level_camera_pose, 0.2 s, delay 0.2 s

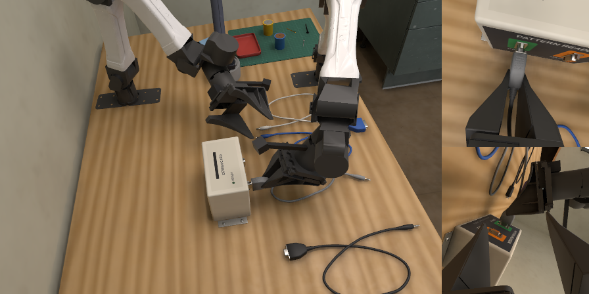R 27 619 591, 39 30 -87, 60 -80 -1, 75. L 28 648 449, -54 84 -7, -12 1 99, 14. Camera 709, -8 76 65, 99 10 0
R507655398539530413560420499075 L507662362446584493488501599014

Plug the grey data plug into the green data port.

L506662362446584493489502599004
